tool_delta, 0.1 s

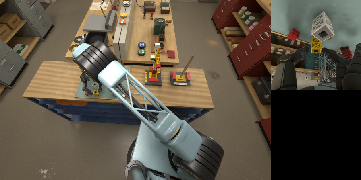R -324 816 445, 19 85 -49, 93 0 36, 43, tips 0 -34 176, 30 125 157, 0 32 178, -30 125 157. Base. Camera 1701, 0 87 49, 100 0 0

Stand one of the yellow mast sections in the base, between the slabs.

R503501505500500500499t500501500i500500500m500499500r500500499 B500500500
